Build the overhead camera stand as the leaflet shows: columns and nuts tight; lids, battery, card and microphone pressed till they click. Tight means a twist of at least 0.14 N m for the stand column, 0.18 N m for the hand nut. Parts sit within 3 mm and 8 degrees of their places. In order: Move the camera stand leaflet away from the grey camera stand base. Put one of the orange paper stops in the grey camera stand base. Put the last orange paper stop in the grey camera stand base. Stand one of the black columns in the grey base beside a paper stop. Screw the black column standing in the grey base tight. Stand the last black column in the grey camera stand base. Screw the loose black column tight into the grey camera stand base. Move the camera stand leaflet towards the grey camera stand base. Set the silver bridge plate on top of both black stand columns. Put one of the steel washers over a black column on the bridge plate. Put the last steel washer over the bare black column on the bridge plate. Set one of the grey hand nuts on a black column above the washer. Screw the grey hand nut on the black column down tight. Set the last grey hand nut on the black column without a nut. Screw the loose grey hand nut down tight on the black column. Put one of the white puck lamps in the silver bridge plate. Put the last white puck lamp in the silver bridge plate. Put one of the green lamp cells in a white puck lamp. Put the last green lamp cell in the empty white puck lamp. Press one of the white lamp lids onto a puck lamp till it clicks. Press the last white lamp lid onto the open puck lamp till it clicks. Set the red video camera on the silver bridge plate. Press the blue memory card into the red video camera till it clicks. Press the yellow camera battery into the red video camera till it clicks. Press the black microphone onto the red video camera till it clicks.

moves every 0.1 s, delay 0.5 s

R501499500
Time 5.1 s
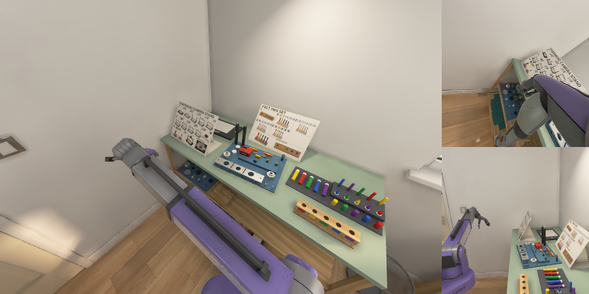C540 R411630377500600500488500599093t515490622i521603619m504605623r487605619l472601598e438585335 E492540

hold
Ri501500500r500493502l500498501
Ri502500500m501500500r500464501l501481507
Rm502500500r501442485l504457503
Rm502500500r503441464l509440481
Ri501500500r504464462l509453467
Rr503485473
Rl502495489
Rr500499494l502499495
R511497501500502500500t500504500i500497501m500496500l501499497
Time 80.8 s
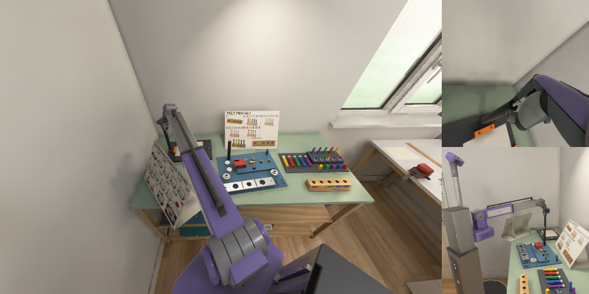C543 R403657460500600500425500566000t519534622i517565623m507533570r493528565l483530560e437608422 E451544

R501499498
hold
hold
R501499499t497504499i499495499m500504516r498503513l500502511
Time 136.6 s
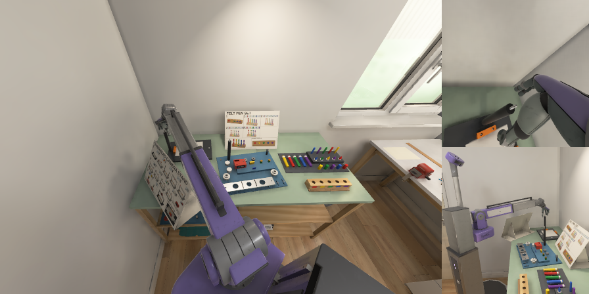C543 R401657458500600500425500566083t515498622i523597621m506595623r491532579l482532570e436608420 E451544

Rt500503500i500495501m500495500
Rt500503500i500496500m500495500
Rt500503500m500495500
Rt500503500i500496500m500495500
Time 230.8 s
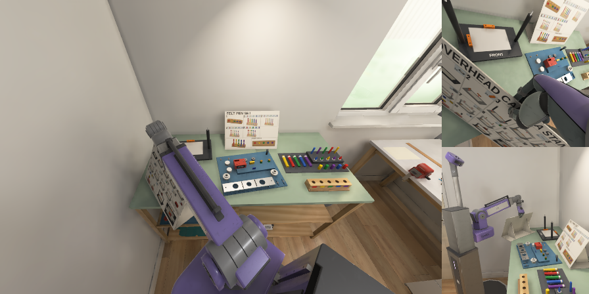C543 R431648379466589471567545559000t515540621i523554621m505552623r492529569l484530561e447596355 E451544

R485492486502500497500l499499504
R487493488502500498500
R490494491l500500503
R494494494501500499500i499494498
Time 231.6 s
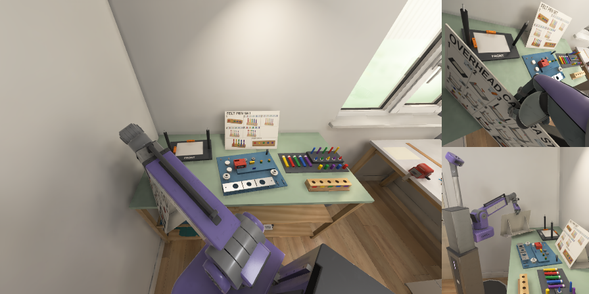C543 R419641369474594478571534562000t516541621i523555621m505552623r492529568l482528562e433591344 E451544

R506493506500492500500
R506496506500492500500
R507497506500492500500
R506498506500492501500
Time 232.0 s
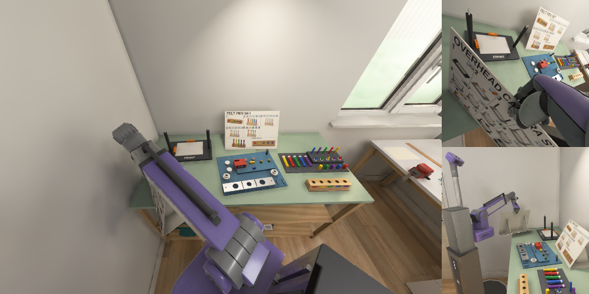C543 R418638367476595478570532564000t516541621i523555621m505551623r492529567l482529563e431589342 E451544

R506499505500492501500
R506499505500492500500
R506499506500492500500
R505498506500493500500
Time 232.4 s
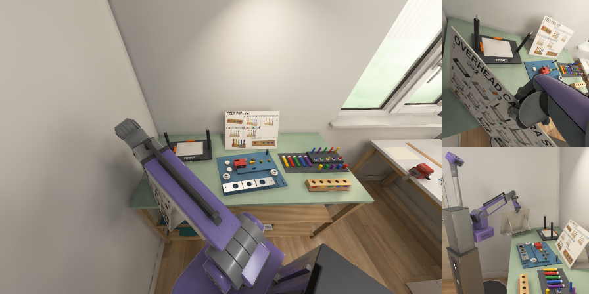C543 R420635370479595476563532571000t516541621i523555621m505551623r492529567l482529563e434586344 E451544

R504498506500493500500
R504499505500492500500
R504499506500492500500
R504499506500492500500
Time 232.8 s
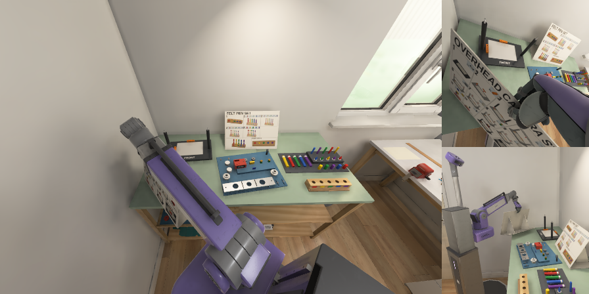C543 R422635372481595473554533577000t516541621i523555621m505551622r492529567l482529563e437586345 E451544

R503498506500492500500
R503498505500492500500
R502498505500492500500
R503499505500492500500
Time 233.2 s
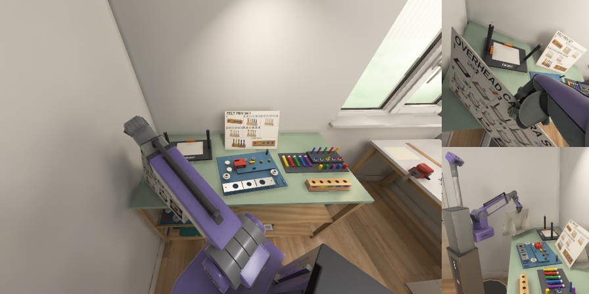C543 R423635374485595471546533583000t516541621i523555621m505551622r492529567l482529563e439586347 E451544

R502499506500493501500
R502499506500493501500
R502499505500492500500
R502499505500492500500
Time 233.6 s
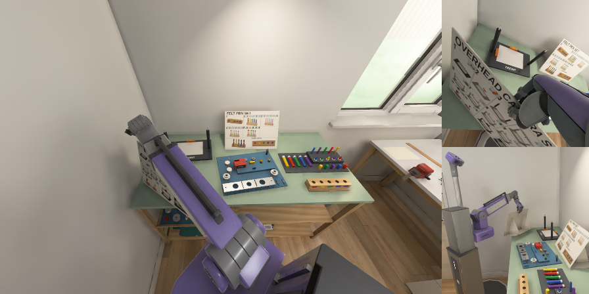C543 R425635376488595470536532588000t516541621i523555621m505551622r492529567l482529563e441586348 E451544

R502498505500492500500
R502498506500492500500
R501498505500492500500
R501499505500492500500
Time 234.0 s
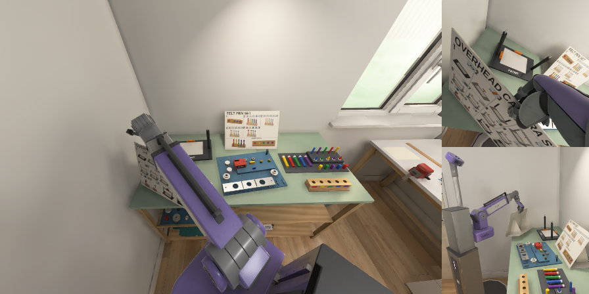C543 R425635379491595469526533591000t516541621i523555621m505551622r492529567l482529563e442586350 E451544

R501499505500492500500
R501499505500492500500
R500498505500492500500
R500498505500493500500
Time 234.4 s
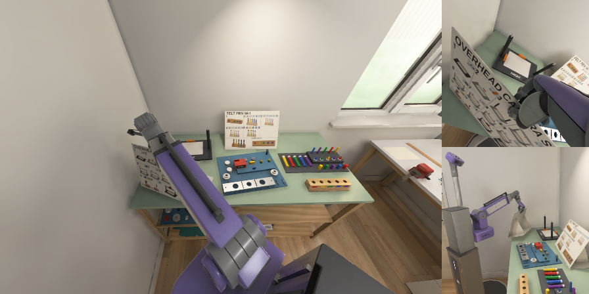C543 R426635381495595468515532593000t516541621i523555621m505551622r492529567l482529563e443586352 E451544

R501498504
hold
R501499500
hold
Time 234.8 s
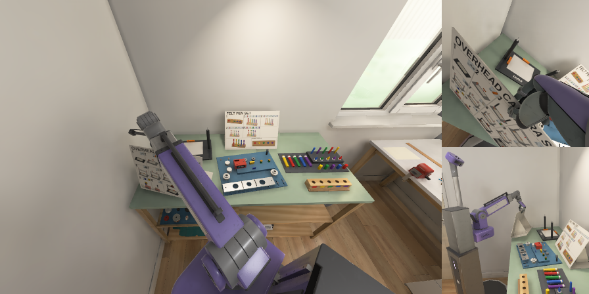C543 R426635383499595468504532594000t516541621i523555621m505551622r492529567l482529563e444586354 E451544

hold
R501499500500496500500
R501500501500493500500
R501501502500492500500
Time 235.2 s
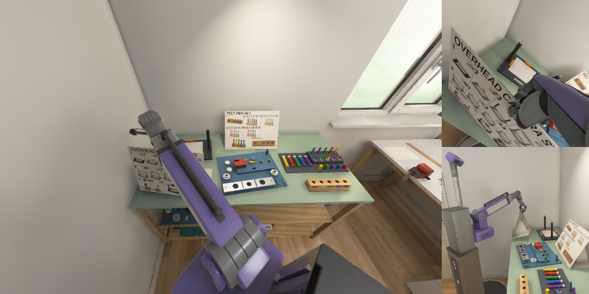C543 R426635384501595468498532595000t516541621i523555621m505551622r492529567l482529563e445586356 E451544

R501501502500493501500
R502501502500493501500
R502502502500492500500
R501504501500492500500
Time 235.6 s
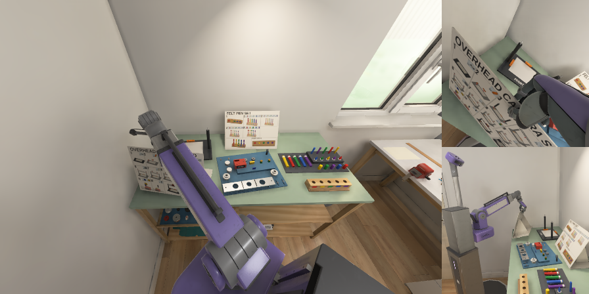C543 R426635384502595468497532595000t516541621i523555621m505551622r492529567l482529563e445586356 E451544

R501506501500493500500
R501508501
R501509501
R501507503499500500500
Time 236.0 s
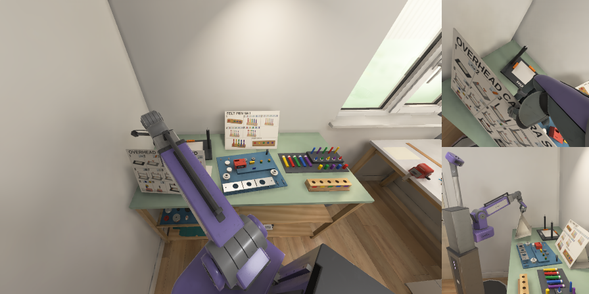C543 R426636385504595468486532594000t516541621i523556621m505551622r492529567l482529563e446587357 E451544

R501504507
R500502511498500500500
R500503514497500500500
R500504518496500500500
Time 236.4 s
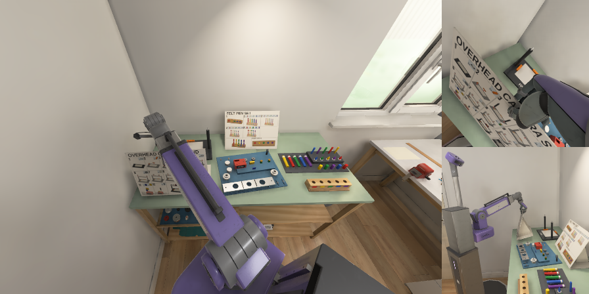C543 R426639386508595469478532592000t516541621i523555621m505551622r492529567l482529563e447590357 E451544

R501506520496500500500
R501507521496500500500
R501507520496500499500
R500507518496500500500
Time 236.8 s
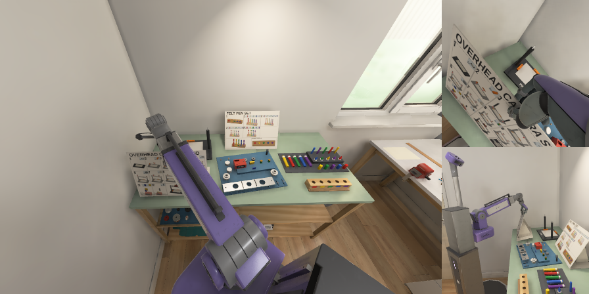C543 R426642388508594467478534591000t516541621i523555621m505551622r492529567l482529563e447592361 E451544

R500507515497500500500
R501505512498500500500
R501503508
R501501504
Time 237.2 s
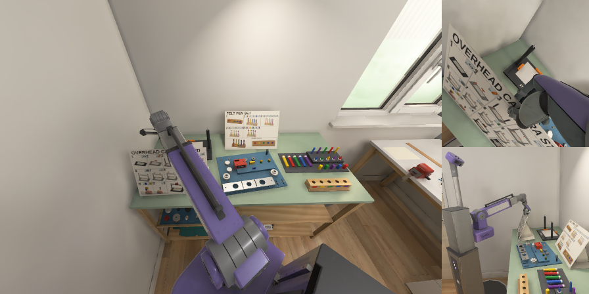C543 R426645396508592462477539589000t516541621i523555621m505552623r492529567l482529563e446593370 E451544

hold
hold
R500500499t502518491i499495498m500489494
Rt500506497i500498499m500496498r500500499l500500501
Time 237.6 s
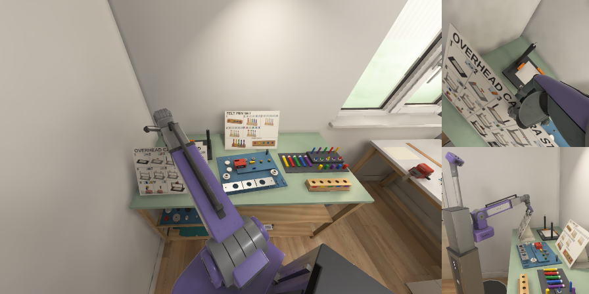C543 R426648402508590457477544587000t516541621i523555621m505552623r492529567l482529563e445595379 E451544

Rt500499500i500501500m499500500r500500501l501500500
Rm497501500r499500500l501500500
R501500500i500501500m499501500r500500499l501500500
Rt500500499i500501500m499501500r500500499
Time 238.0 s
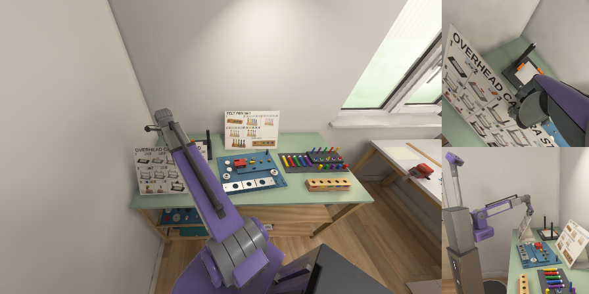C543 R426648403508590457477544587000t516541621i523555621m506552623r492529567l482529563e445596380 E451544

Rt500498500i500503501m500503500
Rt499492500i500509501m500509500r500500503l501501502
Rt499487501i501514501m501514500r500500505l501502504
Rt499486501i501516501m501515500r499500505
Ri501512501m501511500l500503505
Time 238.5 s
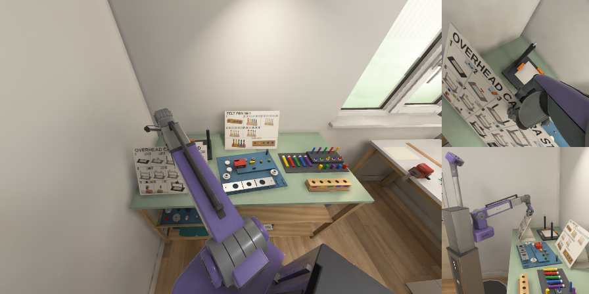C543 R426648403508590457477544587002t516539621i523557621m505553623r492529568l482528563e445596380 E451544

Rr499501503
Ri500502500r500501503l500502504
Ri500499500
R501498500i500498500r500501502
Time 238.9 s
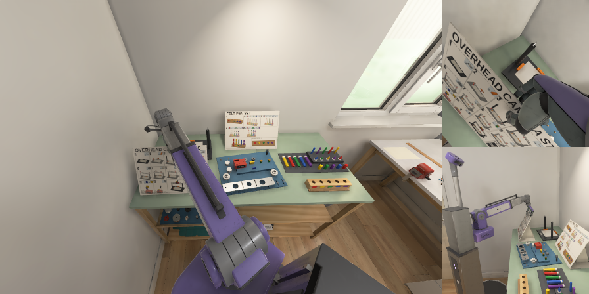C543 R426648403508590457477544587023t515529621i523568622m506565623r492529571l482529565e445596380 E451544

R501490503i500498500
R500481506i500498500
R500476508i500498500
R501477508
R501486505499500500500
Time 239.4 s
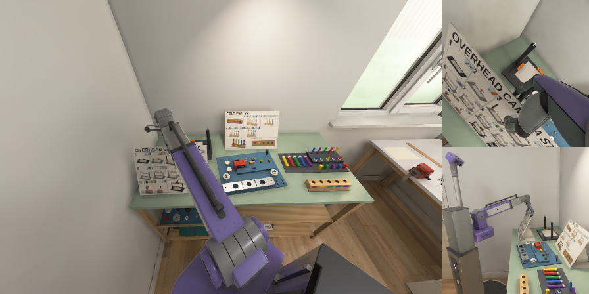C543 R426648403508590457477544587038t515522622i524577623m506573623r492530576l481532570e445596380 E451544

R501494502
hold
hold
R511494503t500497500i500503500m500504500
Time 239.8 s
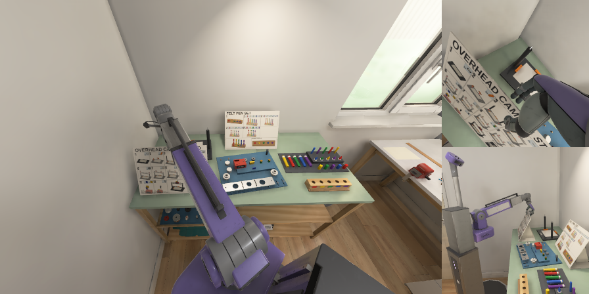C543 R426642405508590457477543587037t515522622i524574623m506573623r492531578l481532571e445591382 E451544

R524490508501500500500t500493500i500506500m500507500
R540493512t500490500i500509500m500510500
R550499513t500489500i500511500m500510500
R556502514t500489500i500511499m500511499
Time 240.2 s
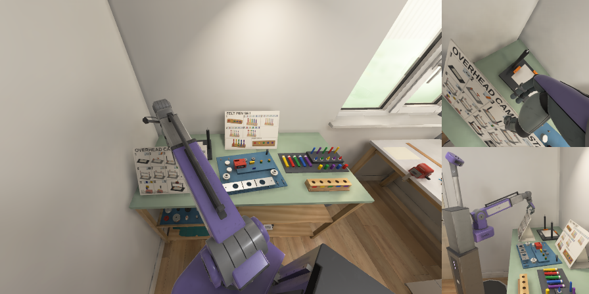C543 R426639407508590456477544587037t515522622i524574623m506573623r492531578l481532571e444588384 E451544

R557503515t500492500i500508499m500508500
R557503515t500495500
R557503514
R557504512
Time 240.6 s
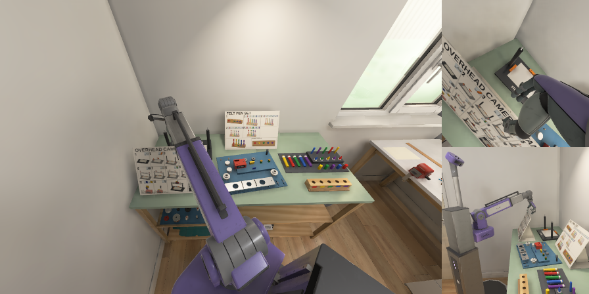C543 R435636410508590457477543587049t515516622i524579623m507580623r492531578l481532571e452586386 E451544

R557505510501500500500
R558506508
R558506506501501499500
R558507504502501499500
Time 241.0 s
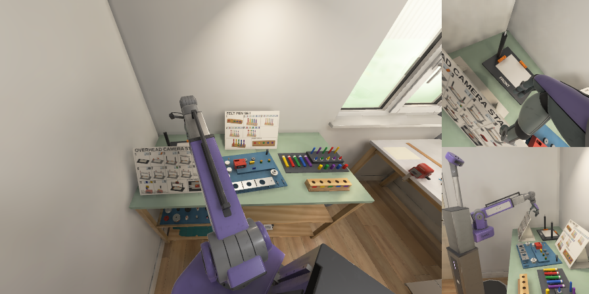C543 R457638415507590457477543587071t515505622i524591622m507591623r492531578l481532571e471587390 E451544

R557508501
R558510498
R558511497502500499500
R556512494502500500500
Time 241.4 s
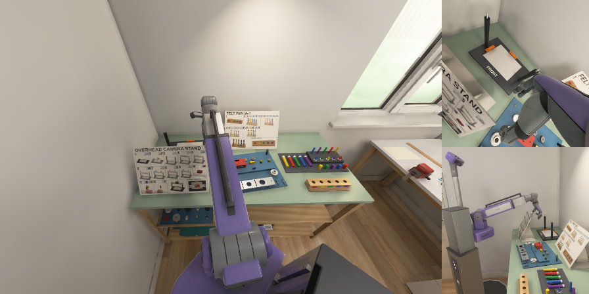C543 R481640420507590458477543587073t515504622i524591622m507591623r492531578l481532571e491589393 E451544

R556513492502500500500
R555513489502500499500
R555514487503501499500
R554515485503501500500
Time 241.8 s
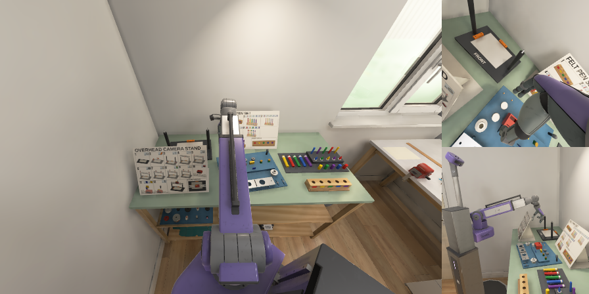C544 R510647420507591459478541588073t515504622i524591622m507591623r492531578l481532571e516596392 E451544

R554516483
R551516482503500500500
R551517480503500499500
R551517479503501499500
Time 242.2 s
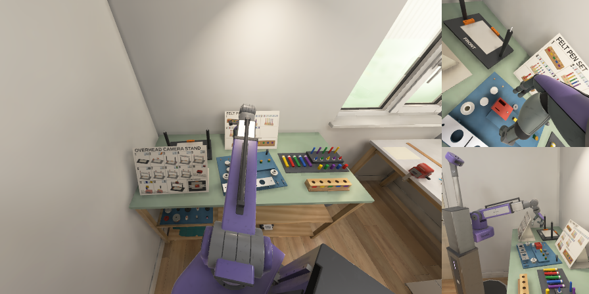C544 R533653417506592462478539589073t515504622i524591622m507591623r492531578l481532571e535601388 E451544

R551517479503501500500
R551517479503501500500
R551517479503500500500
R550518480504501500500
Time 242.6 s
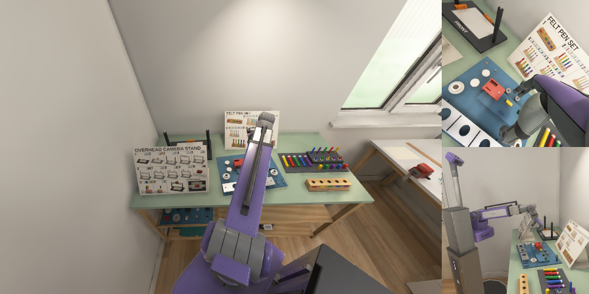C544 R555660410505594465478535591073t515504622i524591622m507591623r492531578l481532571e553607380 E451544

R551519480506501500500
R547520481510502500500
R543520482514503501500
R534519486517503501500
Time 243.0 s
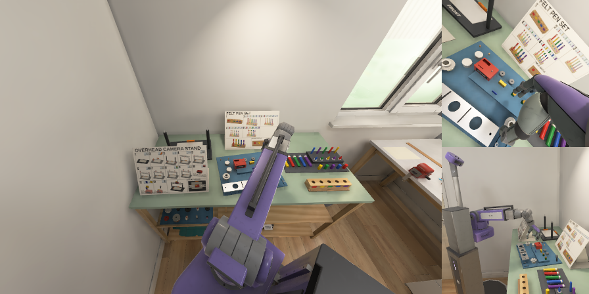C544 R576667402504595470479530593073t515504622i524591622m507591623r492531578l481532571e570613371 E451544

R524515490517503501500
R512508495511502500500
R504503498
hold
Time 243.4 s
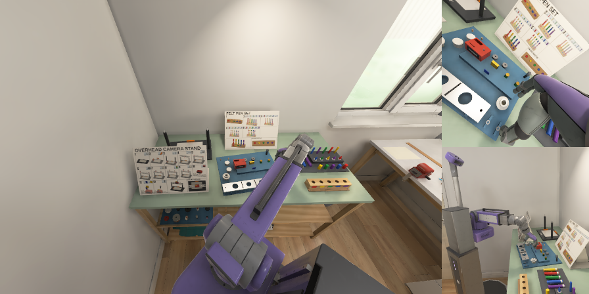C543 R596675394502598478480522596073t515504622i524591622m507591623r492531578l481532571e587621360 E451544

R498499500500501500500
R499499500
hold
hold
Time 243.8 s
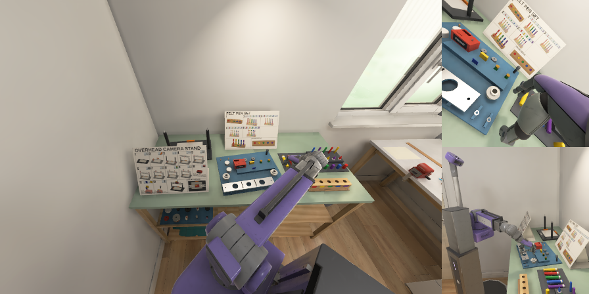C543 R607682390500600500484500599073t515504622i524591622m507591623r492531578l481532571e596630348 E451544

hold
R497499500
hold
hold
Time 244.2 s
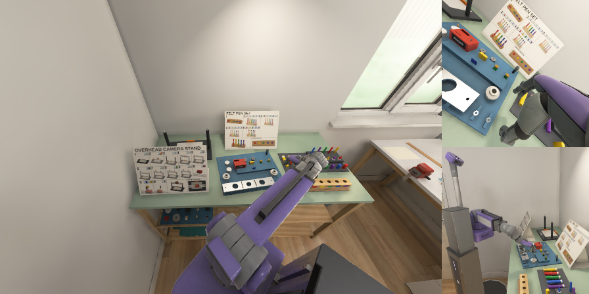C543 R607682390500600500484500599073t515504622i524591622m507591623r492531578l481532571e596630347 E451544

R499500500
hold
hold
B502502500
B508510500
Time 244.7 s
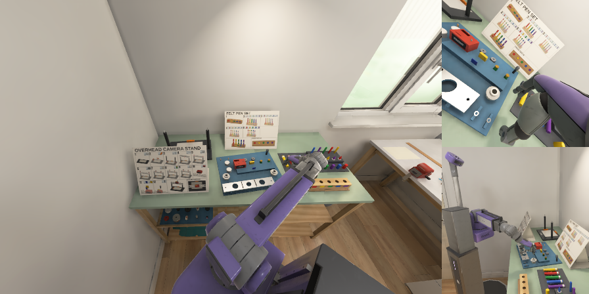C543 R607682390500600500484500599073t515504622i524591622m507591623r492531578l481532571e596630347 E451544

B515520500
B523530500
B530538500
B535545500
B538549500
B540551500
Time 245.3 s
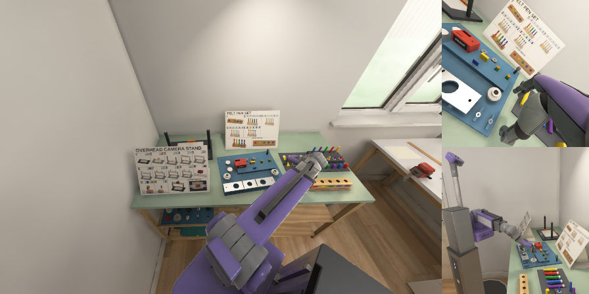C543 R600678390500600500484500599073t515504622i524591622m507591623r492531578l481532571e589626347 E451544

B539550500
B536546500
B532540500
B526533500
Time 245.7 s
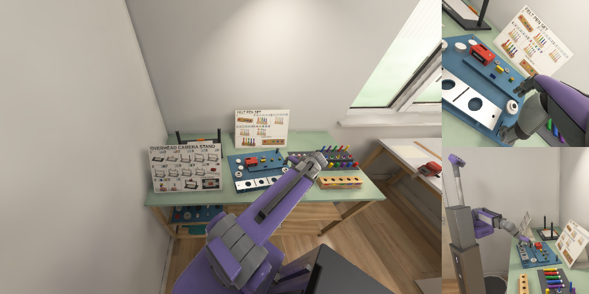C544 R597681392500600500483500599073t515504622i524591622m507591623r492531578l481532571e589629349 E451544

B517523500
B509513500
hold
hold
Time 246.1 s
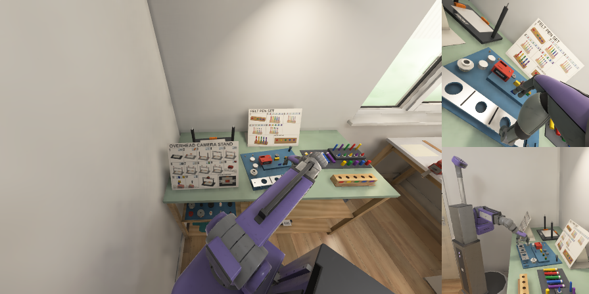C543 R599684394500600500483500599073t515504622i524591622m507591623r492531578l481532571e591633352 E451544

hold
hold
hold
hold
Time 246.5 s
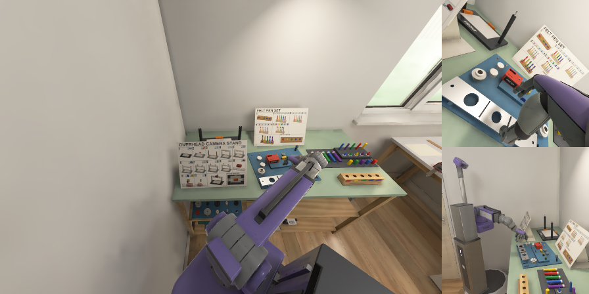C544 R605681391500600500483500599073t515504622i524591622m507591623r492531578l481532571e595630348 E451544

hold
hold
R500510501
R502521501
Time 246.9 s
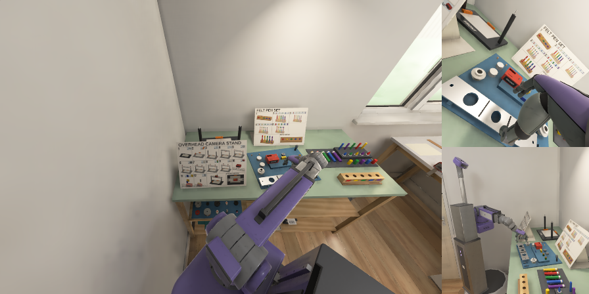C543 R602676394500600500483500599073t515504622i524591622m507591623r492531578l481532571e591624351 E451544

R501529501
R500532501
R499527500
R499520500
R499511500
hold
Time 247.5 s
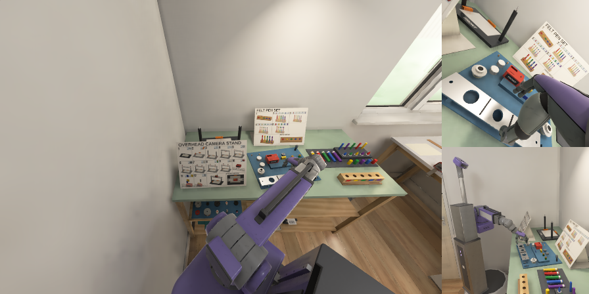C543 R603681394500600500483500599073t515504622i524591622m507591623r492531578l481532571e592627351 E451544

hold
hold
R499507500
R499515500
